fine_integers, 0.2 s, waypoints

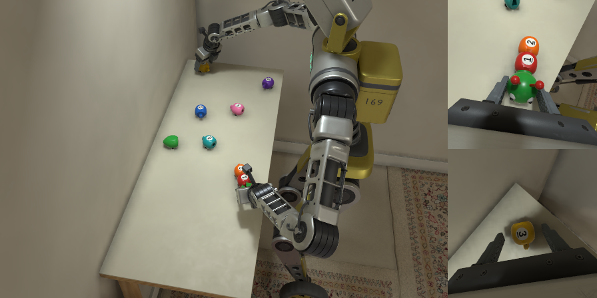R 544 -510 775, 30 -22 -93, -58 -81 0, 78. L 252 155 764, 27 -61 -74, -92 -40 0, 55. Base. Camera 180 1029 1898, 12 -68 -73, -98 -18 0
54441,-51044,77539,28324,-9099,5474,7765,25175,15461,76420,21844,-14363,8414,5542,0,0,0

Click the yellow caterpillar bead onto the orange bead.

54646,-51278,76036,28343,-9105,5467,6565,25200,15466,76471,22015,-14226,8409,4200,24,22,-7
